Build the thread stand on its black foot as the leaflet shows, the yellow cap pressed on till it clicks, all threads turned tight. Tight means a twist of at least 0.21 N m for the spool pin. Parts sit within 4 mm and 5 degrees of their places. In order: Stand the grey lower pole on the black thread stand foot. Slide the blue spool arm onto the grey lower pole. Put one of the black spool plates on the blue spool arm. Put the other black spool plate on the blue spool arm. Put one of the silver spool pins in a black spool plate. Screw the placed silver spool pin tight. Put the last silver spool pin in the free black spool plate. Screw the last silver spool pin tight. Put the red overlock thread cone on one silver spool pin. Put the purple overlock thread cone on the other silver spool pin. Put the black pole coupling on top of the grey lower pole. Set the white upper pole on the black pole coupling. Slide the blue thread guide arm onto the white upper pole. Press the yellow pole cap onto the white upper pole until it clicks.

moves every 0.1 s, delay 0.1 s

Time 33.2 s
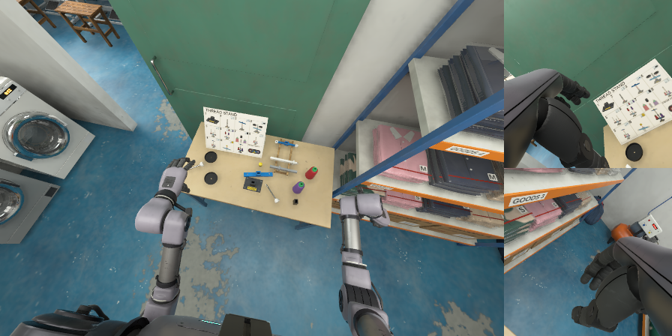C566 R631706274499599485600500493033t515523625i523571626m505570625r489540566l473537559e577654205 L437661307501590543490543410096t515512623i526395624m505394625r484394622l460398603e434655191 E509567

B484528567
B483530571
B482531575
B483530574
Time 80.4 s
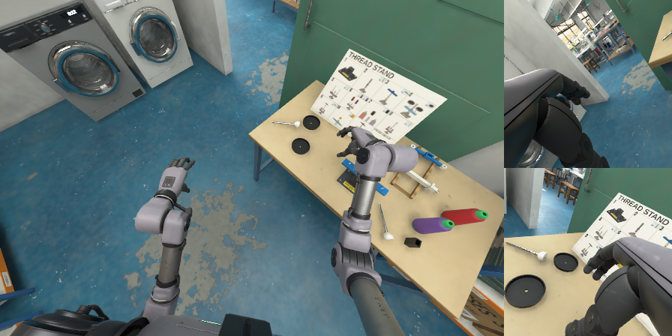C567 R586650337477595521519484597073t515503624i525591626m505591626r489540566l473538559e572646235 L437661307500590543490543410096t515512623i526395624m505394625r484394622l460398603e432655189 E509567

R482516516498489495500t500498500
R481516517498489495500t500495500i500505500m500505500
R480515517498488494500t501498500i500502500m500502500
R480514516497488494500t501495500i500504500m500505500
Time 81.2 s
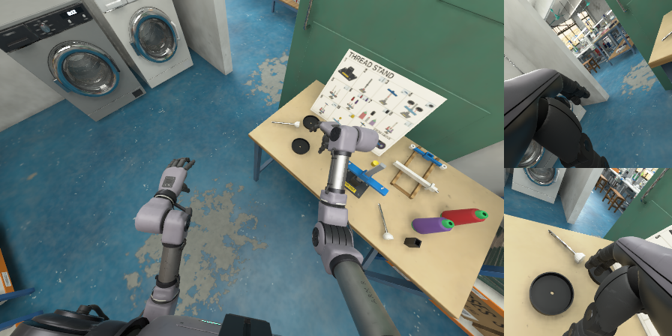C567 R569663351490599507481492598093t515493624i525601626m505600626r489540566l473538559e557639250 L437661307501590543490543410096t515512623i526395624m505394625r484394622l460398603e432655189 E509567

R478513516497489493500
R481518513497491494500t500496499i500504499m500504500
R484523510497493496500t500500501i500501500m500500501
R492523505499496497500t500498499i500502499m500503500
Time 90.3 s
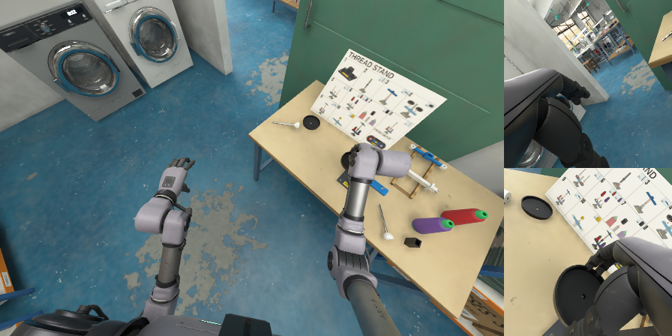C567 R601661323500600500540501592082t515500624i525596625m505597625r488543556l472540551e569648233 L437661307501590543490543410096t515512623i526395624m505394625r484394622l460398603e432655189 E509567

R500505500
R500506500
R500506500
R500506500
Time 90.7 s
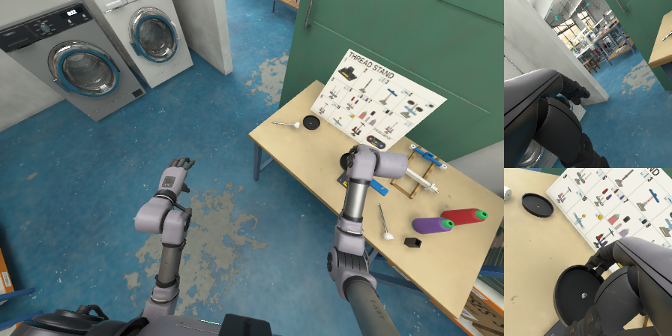C567 R601663323500600500540501592082t515500624i525596625m505597625r488543556l472540551e569649232 L437661307501590543490543410096t515512623i526395624m505394625r484394622l460398603e432655189 E509567

R500504500
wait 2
Rt501517500i499491501m500490500
Rt500501500i500499500m500499500
Rt500499500i500501500m500501500
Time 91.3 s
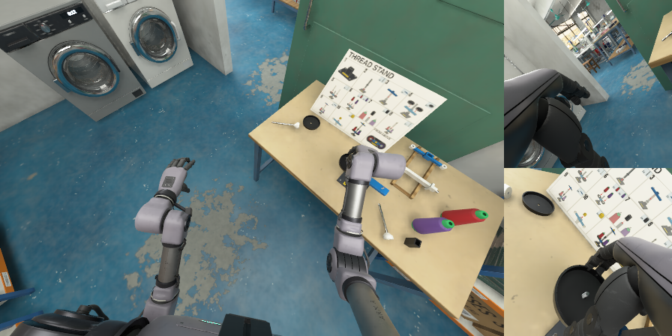C567 R601664324500600499540501592083t515499624i525597625m505598625r488543556l472540551e569649231 L437661307501590543490543410096t515512623i526395624m505394625r484394622l460398603e432655189 E509567

hold
Rt500500501i500501500m500501500
Rt500500501
Rt500496500i500504500m500505500r500500501
Rt500491498i500505500m500507500r500498505l500499504
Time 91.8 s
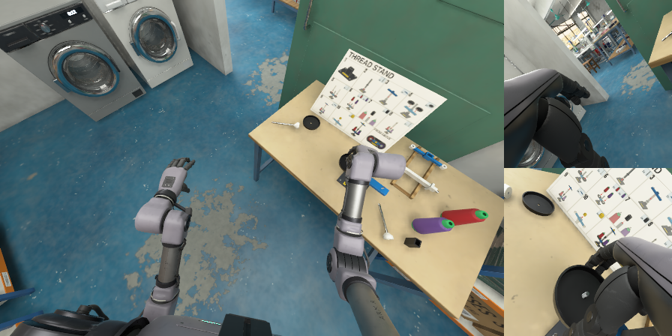C567 R601664324500600500540501592088t515497625i525599625m505600625r488543556l472540551e569649231 L437661307501590543490543410096t515512623i526395624m505394625r484394622l460398603e432655189 E509567

Rt500493499i500505500r500499505l501497505
Rt500497500m500501501r500499505l501498506
Ri500499500m500498500r500499505l500499504
Rr500499505l500500503
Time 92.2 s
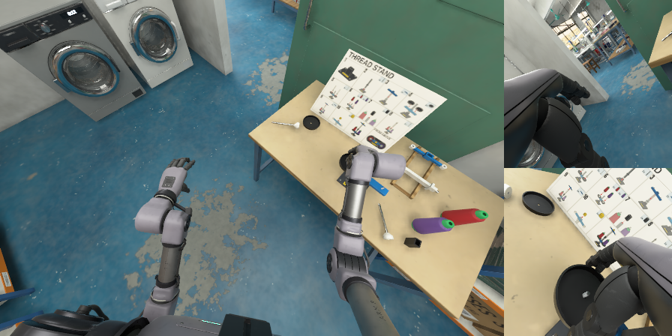C567 R601664323500600500540501592096t515489623i526604625m505606625r488541561l473538556e569649231 L437661307501590543490543410096t515512623i526395624m505394625r484394622l460398603e432655189 E509567

Rm500499500
Rl500500501
hold
Ri501505498
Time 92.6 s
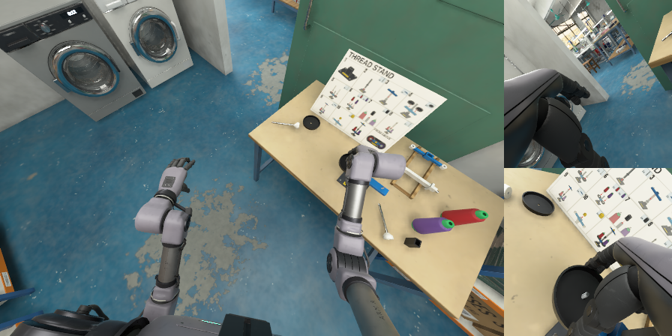C567 R601664324500600500540500592096t515490624i525600626m505604625r489540566l473538559e569649231 L437661307501590543490543410096t515512623i526395624m505394625r484394622l460398603e432655189 E509567

Ri501506498
hold
Ri500503499 Lr501508501l500501501
Lr503538496l504520506
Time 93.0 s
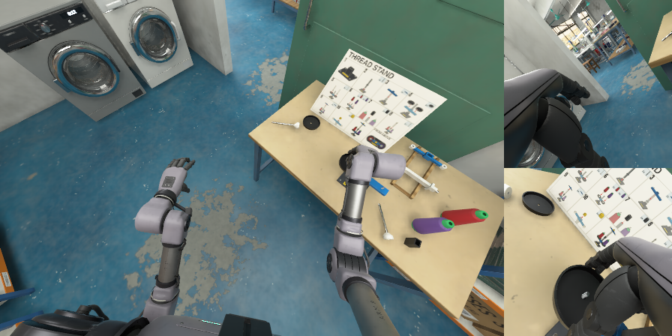C567 R601664323500600500540500592096t515490624i526602625m505604625r489540566l473538559e569649231 L437661307501590543490543410096t515512623i526395624m505394625r484394622l460398603e432655189 E509567

Lr505562470l511551497
Lr504551450l512560470
Lr501524456l507537452
Ll502512465
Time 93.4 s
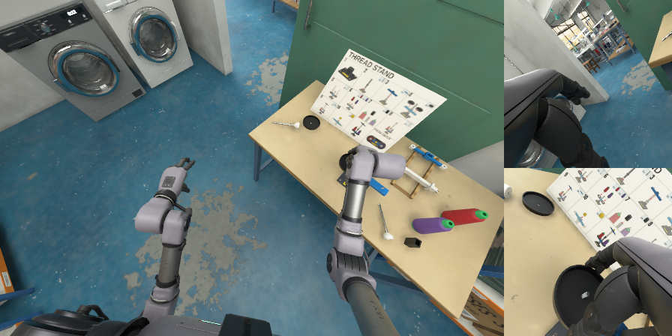C567 R601664323500600500540501592096t515490624i526602626m505604625r489540566l473538559e569649231 L437661307501590543490543410096t515512623i526395624m505394625r489457591l471452597e432655189 E509567

Lr500501493
Lr500499495l500500496
R500495500t500498500i500504499m500502500 Ll500499497
R500486500
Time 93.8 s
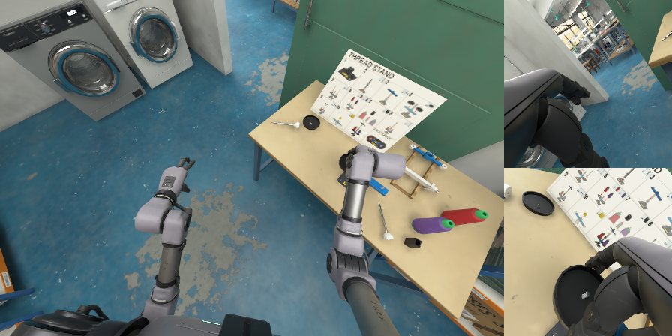C567 R601664323500600500540501592096t515490624i526602626m505604625r489540566l473538559e569649231 L437661307501590543490543410096t515512623i526395624m505394625r489461568l473464562e432655189 E509567

R500476500
R499468500
R495470498501499499500
R487481494504498498500
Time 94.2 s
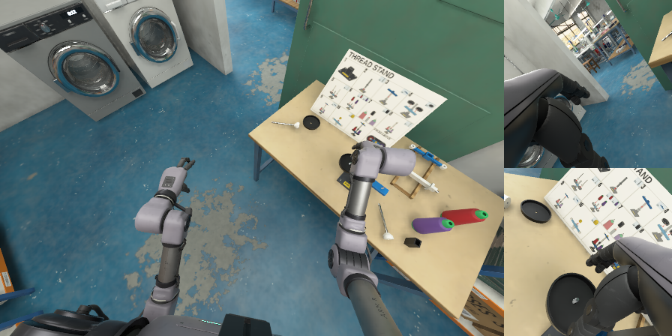C567 R601655323500600500540500592096t515488623i526605624m505606625r489540566l473538559e570647235 L437661307501590543490543410096t515512623i526395624m505394625r489460566l473463560e432655189 E509567

R481493490506496497500
R479501486507495496500
R481504483508496497500
R485505481509496497500
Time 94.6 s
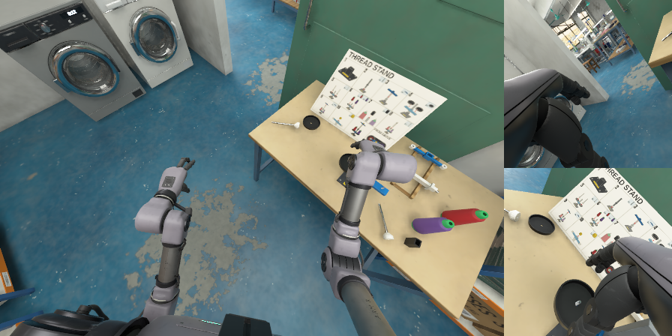C567 R594650320504600508535491593096t515488623i526605624m505606625r489540566l473538559e563650231 L437661307501590543490543410096t515512623i526395624m505394625r489460566l473463560e432655189 E509567

R488506479508496496500
R491507478508496496500
R492508478508497497500
R493509478507498497500
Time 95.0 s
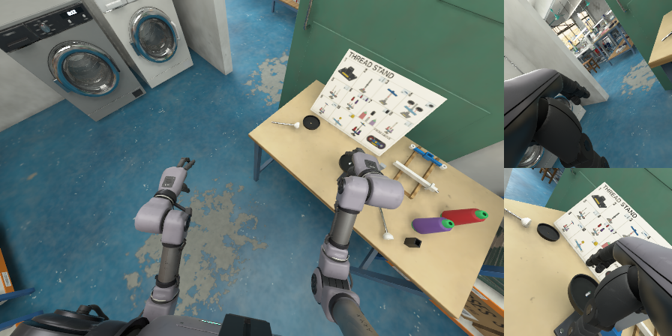C567 R589652311509597522528476593096t515488623i526605624m505606625r489540566l473538559e557656215 L437661307501590543490543410096t515512623i526395624m505394625r489460566l473463560e432655189 E509567

R493509478506498497500
R493509477506497498500
R493508477505497498500
R493508476504498499500
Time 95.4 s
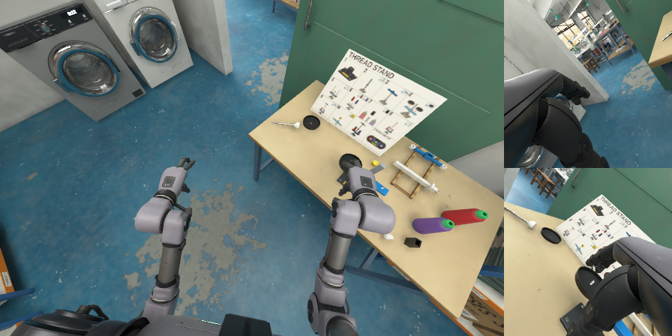C567 R586656302512594532524466591096t515488623i526605624m505606625r489540566l473538559e553659198 L437661307501590543490543410096t515512623i526395624m505394625r489460566l473463560e432655189 E509567

R492507476504498499500
R492507475504498499500
R493507475503498500500
R494506478502499500500
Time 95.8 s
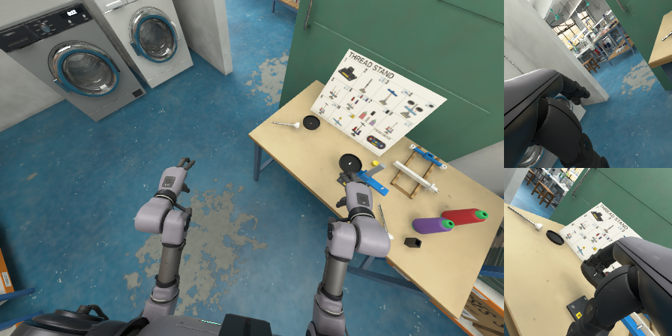C567 R582659291513591538520460589096t515488623i526605624m505606625r489540566l473538559e549658181 L437661307501590543490543410096t515512623i526395624m505394625r489460566l473463560e432655189 E509567

R496504484502499500500
hold
hold
hold
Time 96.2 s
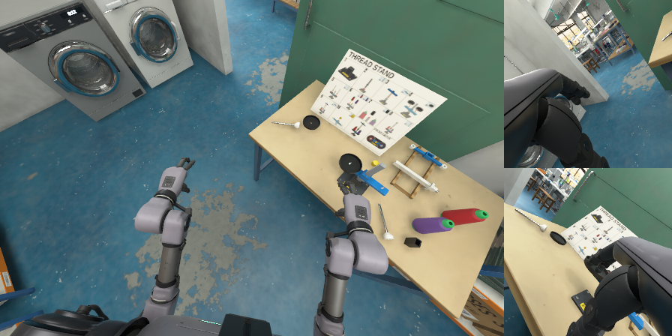C567 R580660284513590541519457589096t515488623i526605624m505606625r489540566l473538559e547655171 L437661307501590543490543410096t515512623i526395624m505394625r489460566l473463560e432655189 E509567

hold
hold
hold
R499501500
